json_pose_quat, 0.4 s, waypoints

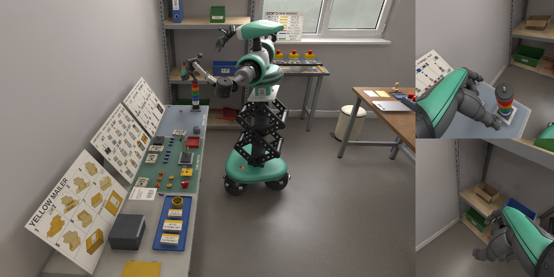R 480 -401 321, 30 24 -92, 62 -78 0, 43, tips 15 7 124, 15 86 125, 6 44 74, -10 40 66, -21 39 60. L 481 207 254, -12 -37 -92, -96 29 1, 70, tips 15 12 123, 15 -101 125, 7 -44 74, -10 -41 66, -21 -39 59. Base. Camera -272 1862 942, 30 -78 -55, -94 -35 -1
{"right": {"position": [0.480, -0.401, 0.321], "rotation": [0.066, -0.925, -0.324, -0.187], "gripper": 0.043, "thumb": [0.015, 0.007, 0.124], "index": [0.015, 0.086, 0.125], "middle": [0.006, 0.044, 0.074], "ring": [-0.010, 0.040, 0.066], "little": [-0.021, 0.039, 0.060]}, "left": {"position": [0.481, 0.207, 0.254], "rotation": [0.161, 0.583, -0.788, 0.116], "gripper": 0.070, "thumb": [0.015, 0.012, 0.123], "index": [0.015, -0.101, 0.125], "middle": [0.007, -0.044, 0.074], "ring": [-0.010, -0.041, 0.066], "little": [-0.021, -0.039, 0.059]}, "base": [0.000, 0.000, 0.000]}

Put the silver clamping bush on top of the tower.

{"right": {"rotation": [0.066, -0.925, -0.323, -0.187], "gripper": 0.042, "middle": [0.006, 0.044, 0.073], "little": [-0.022, 0.039, 0.060]}, "left": {"position": [0.524, 0.205, 0.214], "rotation": [0.132, 0.564, -0.810, 0.089], "gripper": 0.061, "thumb": [0.015, 0.005, 0.125], "index": [0.015, -0.097, 0.125], "middle": [0.006, -0.044, 0.074], "ring": [-0.010, -0.040, 0.065]}}
